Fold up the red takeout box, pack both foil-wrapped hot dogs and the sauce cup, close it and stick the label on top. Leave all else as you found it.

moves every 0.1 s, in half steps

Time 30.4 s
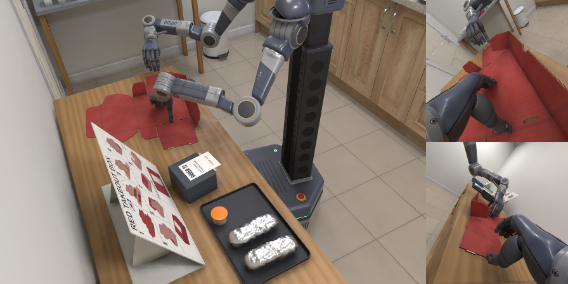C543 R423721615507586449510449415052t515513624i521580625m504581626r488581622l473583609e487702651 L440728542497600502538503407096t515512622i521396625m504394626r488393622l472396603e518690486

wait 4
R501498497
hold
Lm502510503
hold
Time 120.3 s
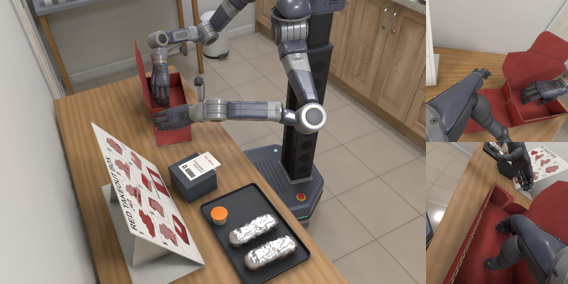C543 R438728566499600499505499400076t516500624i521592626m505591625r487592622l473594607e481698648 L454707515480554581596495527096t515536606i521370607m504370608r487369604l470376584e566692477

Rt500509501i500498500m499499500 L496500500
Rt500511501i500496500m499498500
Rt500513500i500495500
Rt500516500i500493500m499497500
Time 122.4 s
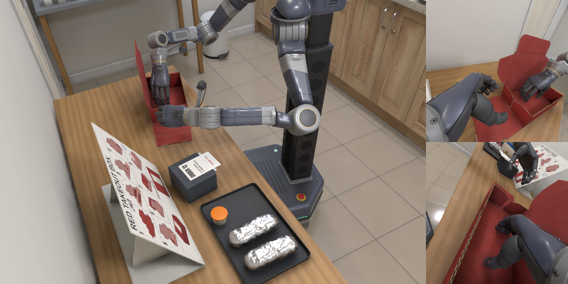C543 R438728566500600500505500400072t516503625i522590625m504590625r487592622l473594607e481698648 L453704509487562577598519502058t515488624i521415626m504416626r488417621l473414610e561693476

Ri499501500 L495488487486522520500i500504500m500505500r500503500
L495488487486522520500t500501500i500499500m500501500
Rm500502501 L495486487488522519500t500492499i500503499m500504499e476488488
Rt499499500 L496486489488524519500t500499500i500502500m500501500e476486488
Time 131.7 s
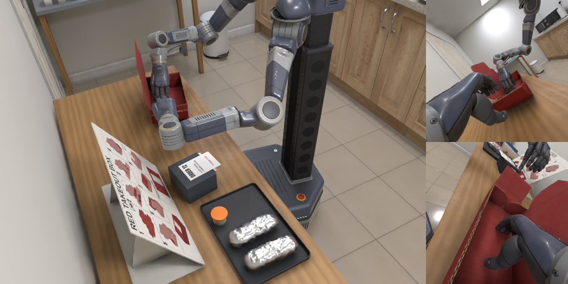C543 R438728566499600499505500400072t516503624i521590625m505590625r487592622l473594607e481698648 L452699498486579560518562424052t515487625i521420625m504419625r488419621l473417609e531681471

hold
hold
hold
hold
L500530504
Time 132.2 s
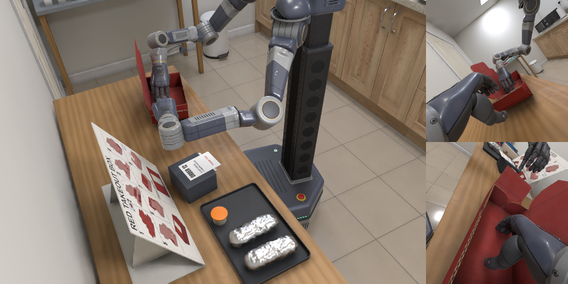C543 R438728566499600500505500400072t516503624i521590625m505590625r487592622l473594607e481698648 L452699499486579560518561423052t515487625i521420625m504419625r488419621l473417609e531680471

L499560509
L496570517
L495560526
L492532541e500514511
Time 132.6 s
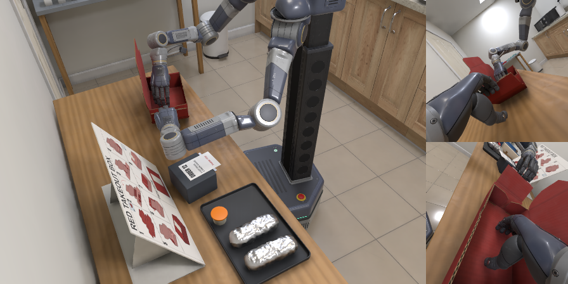C543 R438728566499600500505500400072t516503624i521590625m505590625r487592622l473594607e481698648 L451712502486579560518562423052t515487625i521420625m504420625r488419621l473417609e530685475

L490504553
L491492550
L493496543
L493500537
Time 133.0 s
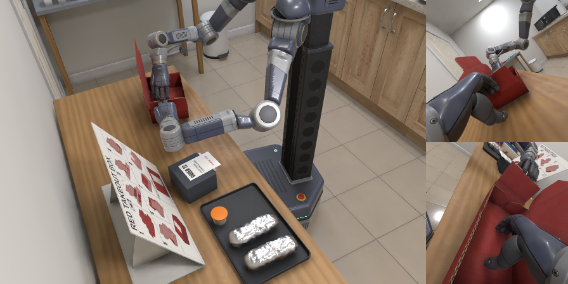C543 R438728566499600500505500400072t516503624i521591625m504590625r487592622l473594607e481698648 L449713512486579560518561423052t515487625i521420625m504420625r488419621l473417609e531688477

L492500535
L491500540
L492498546m501500501
L491500550e496506506
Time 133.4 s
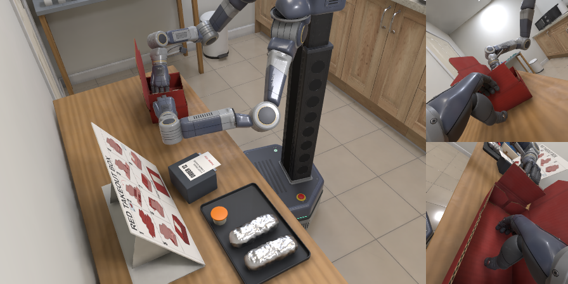C543 R438728566499600500505500400072t516503624i521590625m505590625r487592622l473594607e481698648 L447713520486579560518561423052t515487625i521420625m504419625r488419621l473417609e530690479

L492504548
L494508534
L495512526m499499500
L495516521i500495501m499497500
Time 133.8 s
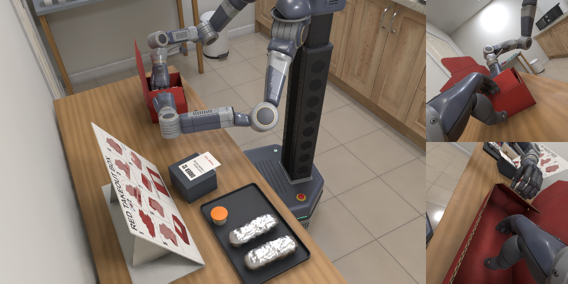C543 R438728566499600499505499400072t516503624i521590625m504589625r487592622l473594607e481698648 L446713527486579560518562424049t515487625i521422625m505423625r488419621l473417609e530692480

L495516521m499495501
L494512524493502498500m499494502
L493506526490502497500i500501500m500495502
L492502529489500498500m500498501
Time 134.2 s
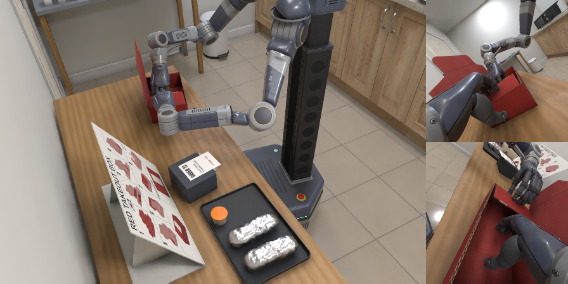C543 R438728566499600499505500400072t516503624i521590625m504590625r487592622l473594607e481698648 L445715531487580558518560422053t515487625i521419626m504418625r488419621l473417609e528692481

L494502528485500499500t500499500i500500499r500502500l500502500
L495502521479500508500t500494500i500502500m500502500r500505500l500505500
L496504512475498518500t500492499i500503500m500503499e512492487
L498506505471496524500m500504499
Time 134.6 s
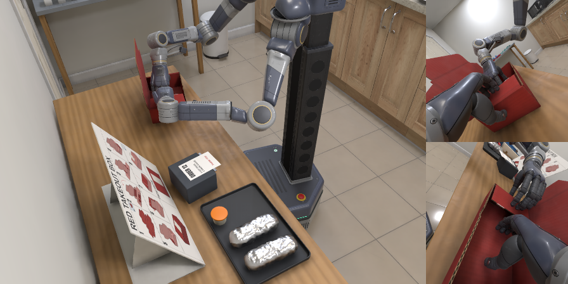C543 R438728566499600500505500400072t516503624i521591625m504590625r487592622l473594607e481698648 L444715535481587546515548414049t515483625i521420625m504418625r488423621l473421609e528691480

L497508503471496524500t500494499i500504500m500504500r500503500l500502500
L495512504471494524500i500505499m500503500l500502500
L493514505471492524500t499496500i500506500r500502500l500502500
L493514505471492524500t499496500m500502500r500502500l500503500
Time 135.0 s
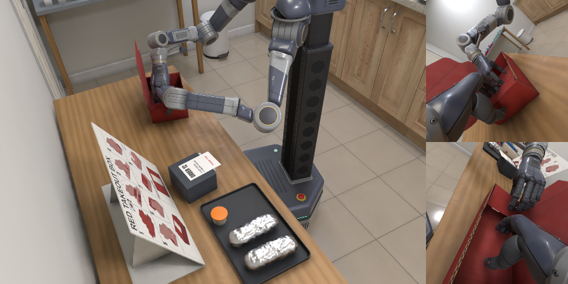C543 R438728566499600500505500400072t516503624i521591625m504590625r487592622l473594607e481698648 L442718535463590524512530405041t516479624i521423625m504422625r488426621l473424609e533691478

L494514502472492523500i499505500m500502500r500502500
L494514502472490523500t500495500m500503500r500503500l500503500e521502494
L493514503475488524500t500495499i500504499m500503500r500503500l500503500
L494514500478488526500i500504500r500503500
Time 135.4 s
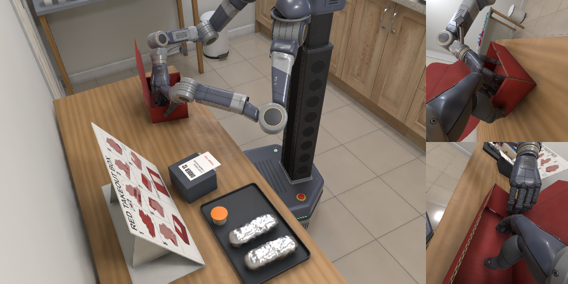C543 R438728566499600500505500400072t516503624i521591625m504590625r487592622l473594607e481698648 L441720535447585502515512402036t515476624i521426625m504425625r488429621l473427609e538692478

L495516498478490527500t500495499i500505500m500502500l500502500
L495516498483490528500t500495499i500505499
L495512498486492525500t500494499i500506499m500502499r500501500l500502500
L496508495489492515500t500493499i500506499m500503500r500502500
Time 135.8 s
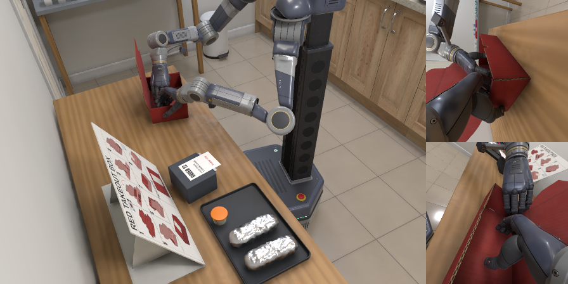C543 R438728566499600500505500400072t516503624i521591625m504590625r487592622l473594607e481698648 L439722534431571487521503402030t515473623i521429625m504427625r488431621l473429609e545698481

L496506495491492504500t500493499i500506500
L496504495493494498500t500493499i500507499m500503500l500501500
L496504495495494498500t500492498i500508498m500503499r500502500l500502500
Lt500492498i500509498m500504499r500503500l500503500
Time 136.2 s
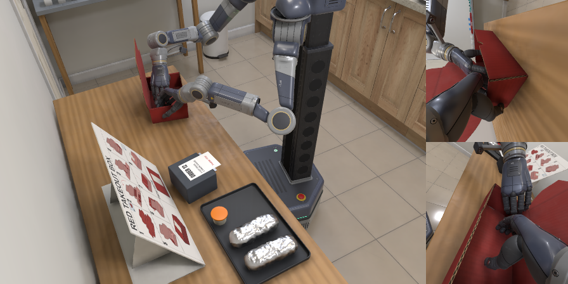C543 R438728566499600500505500400072t516503624i521591625m504590625r487592622l473594607e481698648 L439723532431570480526498403021t515468623i521432625m504431624r488433621l472431609e546699483

L499502498t500492498
L501502497503506501500t501491498i499510498m500503500
L502500495510512503500t501490498i499511498m500502500r500501500l500502500e509482478
L503498492516518503500t501488497i499512497m500503500r500501500
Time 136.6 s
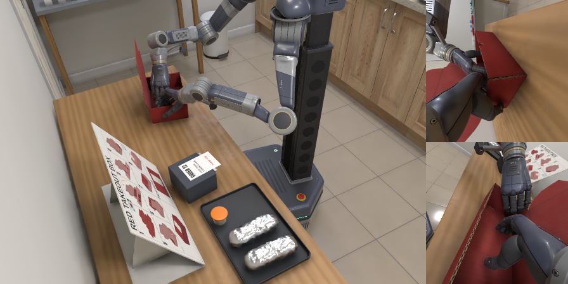C543 R438728566499600500505500400072t516503624i521591625m504590625r487592622l473594607e481698648 L439722532430569485522501403018t515466623i521432625m504434624r488435621l472433609e547698481

L503496492520522503500t501487496i500514496m500504499r500502500l500502500
L503496492521522505500t501486496i500516496m500505499r500503500l500502500
L505494492521522505500t501486495i500517495m500506498l500502500
L505494492524526506500t501485495i499518495l500502500
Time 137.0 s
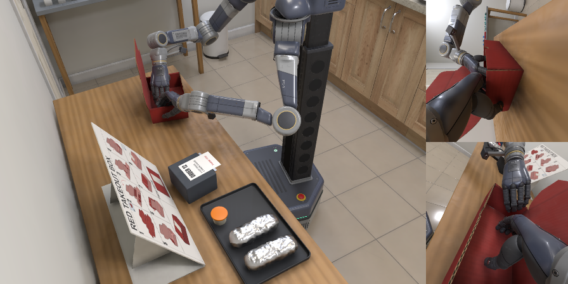C543 R438728566500600500505500400072t516503624i521591625m505590625r487592622l473594607e481698648 L440722531427568507506517402015t516464623i521432626m504435625r488438622l472436609e549697479

L505492492524526506500t501483494i499520494m501508497r500503499l500502500
L504490494517516504500r500504499
Lt501481493i499521493m501509497
Lt500480492l500501500
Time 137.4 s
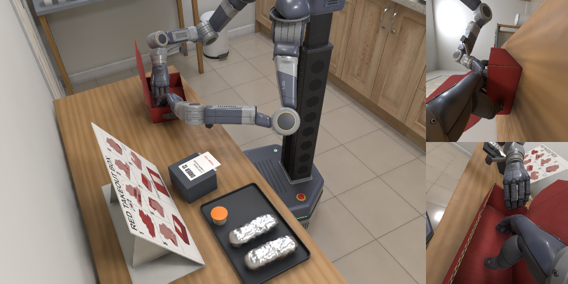C543 R438728566500600500505500400072t516503624i521591625m505590625r487592622l473594607e481698648 L440722531427564523494528404014t517464623i521433626m504436625r488439622l472438609e548699482

Lt500479491i499521492r500504499
L502494499499500498500t500483494i499516495m500506498r500503499
L501494504493492492500t500494498i500506499m500502499r500501500
L501496508488486485500t500501500i500499500m500499500r500499500l500498500
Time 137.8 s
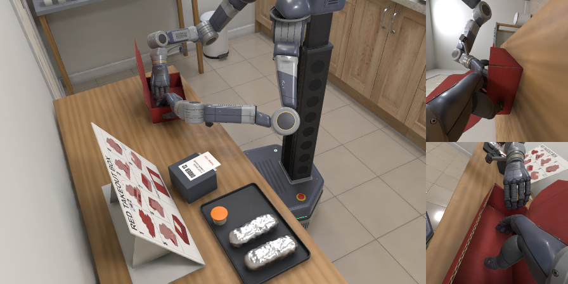C543 R438728566499600500505500400072t516503624i521591625m505590625r487592622l473594607e481698648 L440721531428567519497525403014t517464623i521433626m504436625r487439622l472438609e548698481

L500502511486482480500t500501500i500498500m500498500r500498500l500497500e478460464
L498506511484482476500
L497510510487488477500
L497510508491492482500
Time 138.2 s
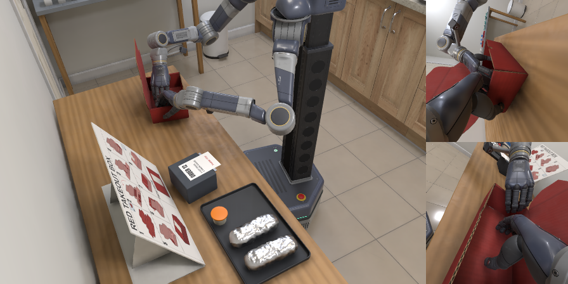C543 R438728566499600500505500400072t516503624i521591625m505590625r487592622l473594607e481698648 L440723532438579503512514402020t516467624i521430626m504434625r487437622l472436609e542689474

L498510505492492484500
L498510505492492484500t502497499i500502500
L498510505492492484500
L498510505491494482500t502496499
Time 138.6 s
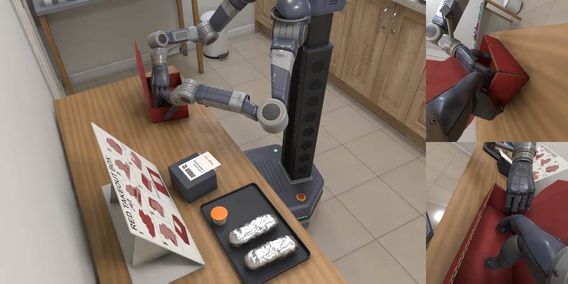C543 R438728566499600500505500400072t516503624i521591625m505590625r487592622l473594607e481698648 L440724532448585495520506402021t516468624i521431626m504433625r487437622l472436609e535684472

L500512504489494483500i500502499m500502499
L500514504492494484500t501494499i500508498r500501500l500502500
L501512502494496485500t502479493i499516495m500506498r501503499
L501512497499500487500t504465484i499523493m500510497r501505498
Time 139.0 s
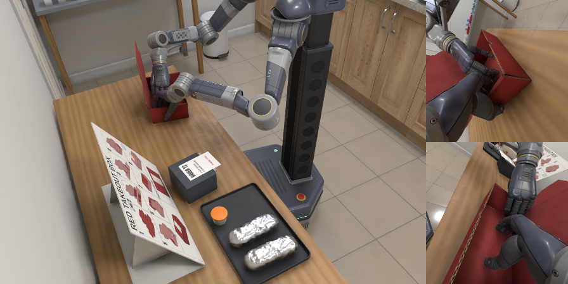C543 R438728566499600500505500400072t516503624i521591625m505590625r487592622l473594607e481698648 L440725533458590488524498403021t515469624i521432626m504434624r487437622l472437609e529679471

L502512495506504493500t506460479i499525491m500511496r501506498
L503510492513506499500
L505508490520510501500t506462480i500523492m501510497r500505499
L506506493524512502500t506466482r500505499e526526507
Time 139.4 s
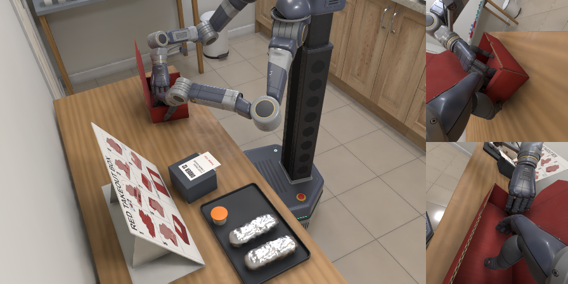C543 R438728566499600499505500400073t516502624i521591625m505589625r487592622l473594607e481698648 L440726531459591498520507402003t515459621i520441624m504440623r488439621l472437609e532683472

Ri500501500 L506500498525512503500m501507498r500506498l501503499
L504498500523510504500t506471485i500518493m500509497r501508497
L504498500517506504500
hold
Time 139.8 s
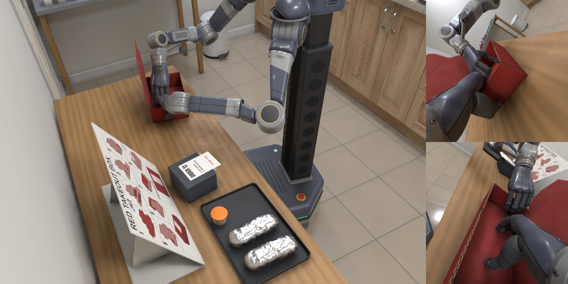C543 R438728566500600499505500400073t516502624i521591625m505589625r487592622l473594607e481698648 L440726530456589515513522403003t515458621i520441624m504439624r488439621l472436609e535688474

Lm501510495
hold
hold
L503496507492496507500t503485494i500509497m500505498r500504499l500502500
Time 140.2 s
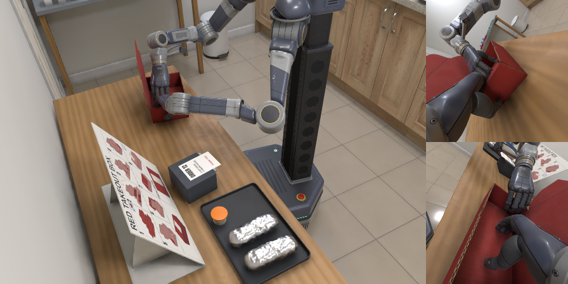C543 R438728566500600500505500400073t516502624i521591625m505589625r487592622l473594607e481698648 L440726530456589514513521403003t515458621i520440625m504439624r488439621l472436609e535687474

L502496512481492512500t499500500i500501500m499500500r499500500l499500500
L502494512480490514500t500501500i500498500m499498500r500498500l500498500
L501494513482490513500t500501499i500498500r500497500l500497500
L498498511484490504500t500499499m500498500e488480490
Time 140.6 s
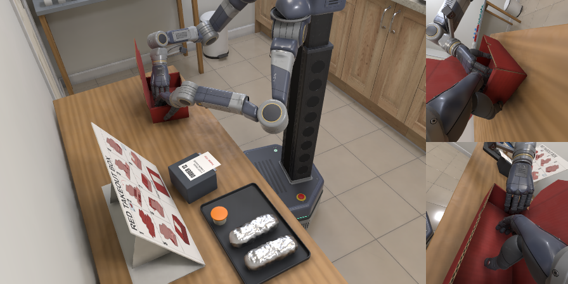C543 R438728566499600499505500400073t515502624i521591625m505589625r487592622l473594607e481698648 L440725531449586496519507402010t515463622i521439625m503438624r488437621l472434609e537685472

L497504508488492492500m501500500r501500500
L498506505491494486500i500501500m500501500r500501500
L498506505492494484500t500506502i500502501m500502501r500504500l500505500
L498506505497496486500i500503500m500503501r499504500l500506500
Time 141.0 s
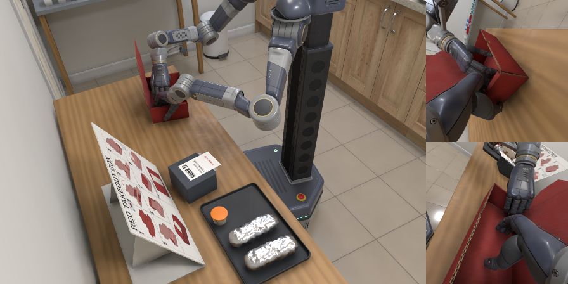C543 R438728566499600499505499400073t515502624i521591625m505589625r487592622l473594607e481698648 L440726532458590488524498403012t514466623i521439625m503439625r488438622l472436610e530680471

L498504501500500489500i500504500r500505500l501506500
L500502496507504495500i500505500m500504501r500505500l501506500
L502500495515506501500m500505500r500505500l500506500
L503498492520508503500i500499500m500505500r500501500l500506500
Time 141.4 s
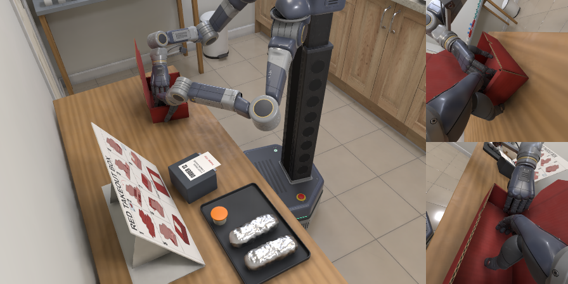C543 R438728566500600500505500400073t515503624i521591625m505590625r487592622l473594607e481698648 L440726532460591497520505402012t515470624i521443626m504443626r487443622l472443610e530681472

L503498490521510505500r500499500l500501500
L501498491524512506500t501489497i500507498m501503498r500503499l501503499
L501496491524510506500t503475491i499515495m501507496r501504498l501505498
L502496493515504505500t505464483i499522491m501511494r501506498l501505498e513512506
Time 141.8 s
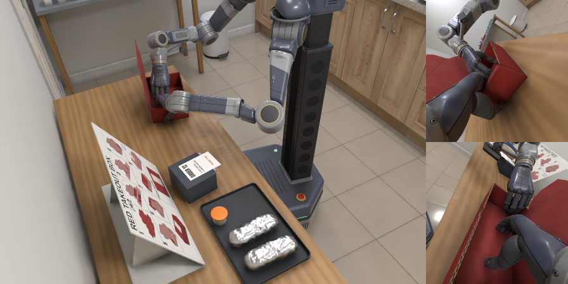C543 R438728566500600500505500400073t516503624i521591625m505590625r487592622l473594607e481698648 L441726532457589515512522403004t515464623i520445625m504444625r488443622l472442610e535688475

L500496494505500502500t505464481i499522489m500511494r501506497l501506498
Lt505464481i499522489m500512494l502506498
Li500523489
Lm502512494
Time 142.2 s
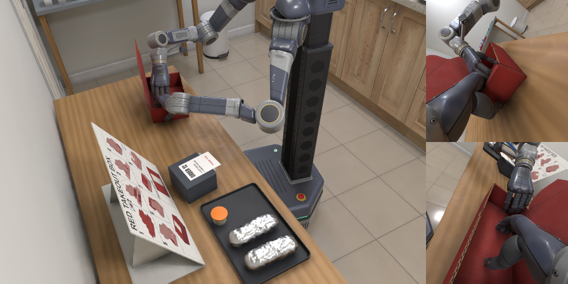C543 R438728566500600500505500400073t516503624i521591625m505590625r487592622l473594607e481698648 L441726532457589515511522403003t515463623i521445625m502445625r488443622l472441610e535687474

hold
L500496496500498504500
L501498497490494514500
L502498499481488522500
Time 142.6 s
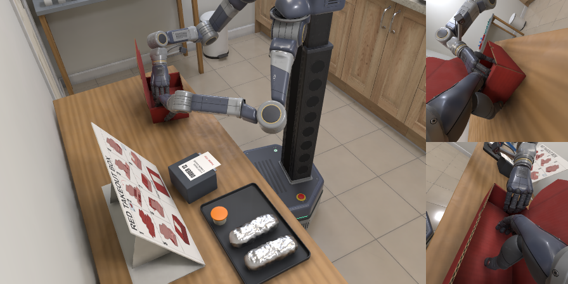C543 R438728566500600500505500400073t516503624i521591625m505590625r487592622l473594607e481698648 L441726532452587510512517402003t516463623i520445625m505444625r488443622l472442610e536688474

L502500499476486528500
L500502500477486530500
L499504498480484531500
L497506499482486532500
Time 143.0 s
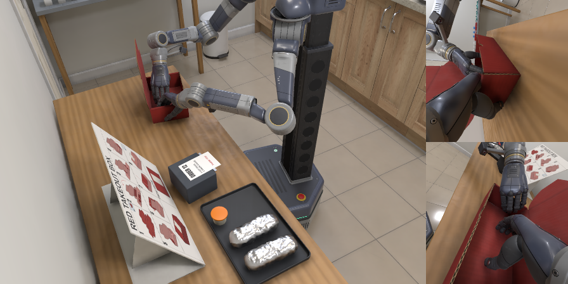C543 R438728566499600500505500400073t515503624i521591625m505590625r487592622l473594607e481698648 L441727532435575491519504402003t516463623i520445625m505444626r488444621l472443610e543690474

L497512497485492534500e542528516
L498516494490496531500
L498518494494498524500t504464480l501503499
hold
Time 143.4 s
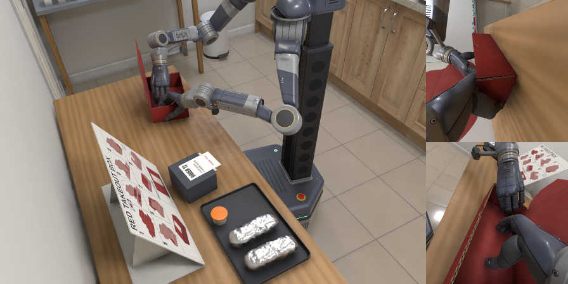C543 R438728566499600500505500400073t515504624i521592625m505591625r487592622l473594607e481698648 L441726532428568485523503403003t517464623i521446625m505445625r488444621l473444609e548694477

L495520493
hold
Lt502472487i499517492m500509495r500503499l500502499
L493514494t500490497i500506498m500503499r500501500l500501500
L493506492496502517500t500501500i500499500m500499500r500499500l500499500
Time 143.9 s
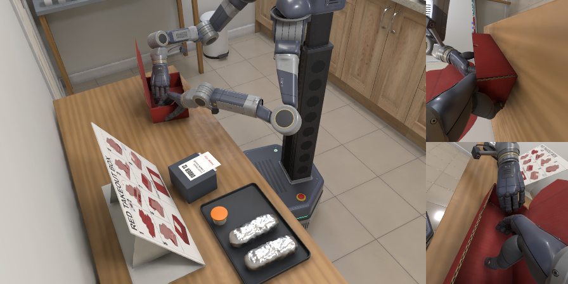C543 R438728566499600500505500400073t515504624i521592625m505590625r487592622l473594607e481698648 L441726532428568485522502403004t517464623i521446625m505445626r487444621l473444609e548694477

L493480492498502505500t500502500i500498500m500498500r500498500l500498500
L493452492503502492500t500503500i499497500m500497500r500497500l500498500
L496436495509502484500t500504500i499497499m500497499r500496500l499496500
L501442497509502478500t499511500i500488499m500489499r500487500l500487500
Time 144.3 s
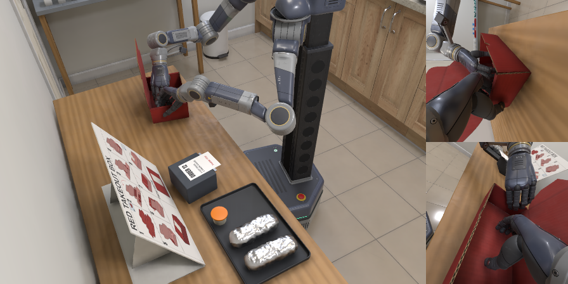C543 R438728566499600500505500400073t515503624i521591625m505590625r487592622l473594607e481698648 L440720531433573487521502402011t518466623i521441626m505441626r487440622l473442609e542688473

L503448501507502474500t498519501i500478499m499481499r501484499l500481500
L503452501508502471500t498516501i500479499m499482499r500488500l500485500
L503454501510502470500i500489500m499489500r500490500l500487499
L503456501510502470500t499501500i500501500m500499500r500497500l500496499
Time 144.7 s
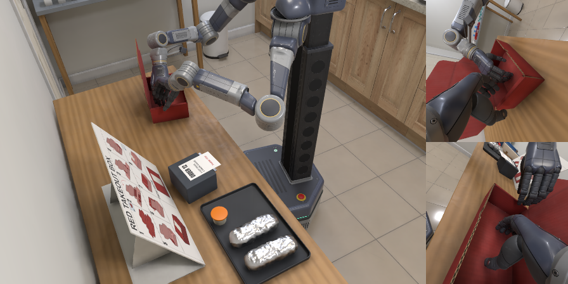C543 R438728566499600500505500400073t515503624i521591625m505590625r487592622l473594607e481698648 L442708531452588494521505402049t516484625i521419625m504421625r488424622l473422610e532678469

L506464498513500474500t499502500i500501501m500498501r500495500l500495500
L508476493517496477500m500499500
L509482490519494478500e497490497
L508482488519494478500t500501500
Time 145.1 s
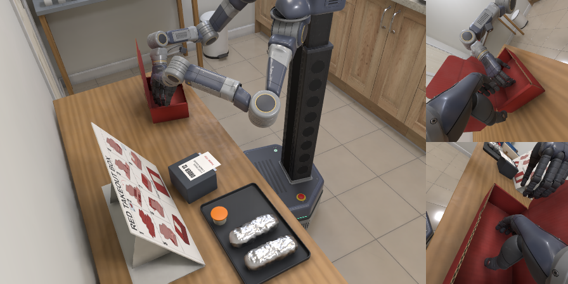C543 R438728566499600499505500400073t515503624i521591625m505590625r487592622l473594607e481698648 L444702530470595505524513404051t515486625i521420626m504420625r488420622l473417609e529674468

L508482488519494478500
L509484490519494478500
L509484490519494478500
L509486484519492478500
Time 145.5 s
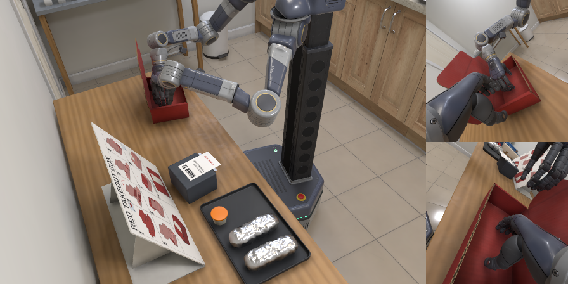C543 R438728566499600500505500400073t515503624i521591625m505590625r487592622l473594607e481698648 L447698528485597519531523408051t515486625i521420626m504420625r488420622l473417609e529674468

L501492463517486489500
L493498443516478503500e543520494
L490500433514474510500e550524496
L490502433514472510500e547526499
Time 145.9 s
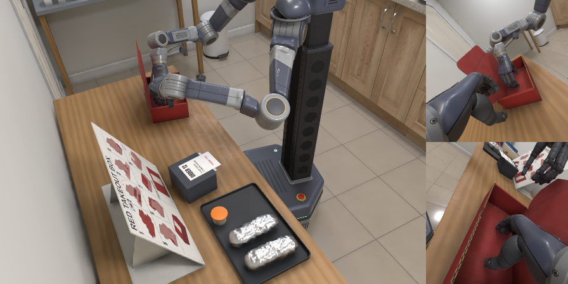C543 R438728566499600500505500400073t515503624i521591625m505590625r487592622l473594607e481698648 L446696517483594529545534417051t515486625i521420626m504420625r488420622l473417609e536678468

L488502434514474508500
L484502435514476508500
L463506448511480507500
L439510463506486504500
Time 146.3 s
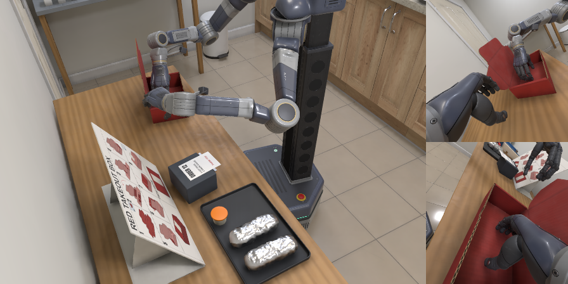C543 R438728566499600500505500400073t515503624i521591625m505590625r487592622l473594607e481698648 L441697503472589535556545431051t515486625i521420626m504420625r488420622l473417609e541682469

L423514484503492503500e443484507
L421512506
L451508544
L482504571
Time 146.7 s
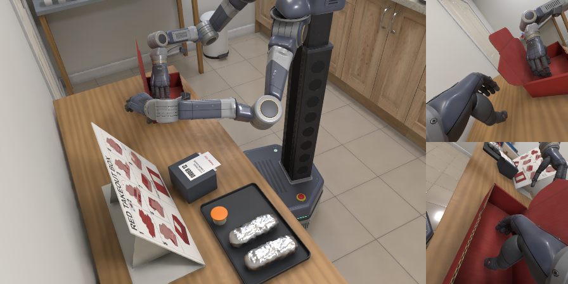C543 R438728566500600499505499400073t516502624i521591625m505589625r487592622l473594607e481698648 L427699505470588536558547433051t515486625i521420626m504420625r488420622l473417609e530680472

L499500554
hold
L500500504
hold
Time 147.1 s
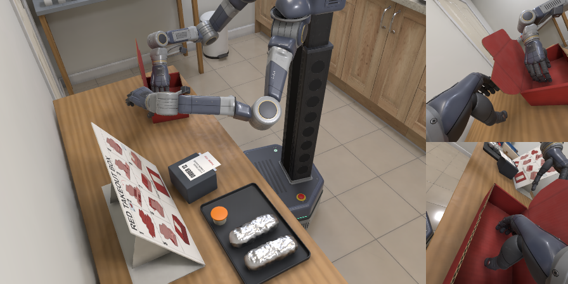C543 R438728566499600500505500400073t515503624i521591625m505590625r487592622l473594607e481698648 L426699511469588535558547433051t515486625i521420626m504420625r488420622l473417609e530682473

hold
hold
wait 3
L526498505499498498500e526504490
L548498509501494497500e551514489
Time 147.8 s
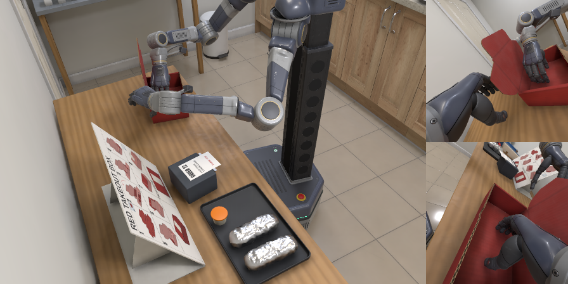C543 R438728566500600500505500400073t515503624i521591625m505590625r487592622l473594607e481698648 L430699512469589535559546434051t515486625i521420626m504420625r488420622l473417609e532682472

L547500510506488498500e554522497
L530500512507484497500e546522502
L522502513507482497500i501499500e540520504
L523502515509482496500e539518507
